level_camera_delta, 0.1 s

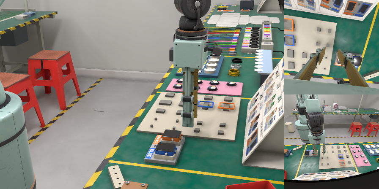R 127 496 1064, -1 100 -1, -28 -2 -96, 59. Camera 1371, -1 37 93, 100 4 0

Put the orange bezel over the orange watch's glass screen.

R530500547502500499500
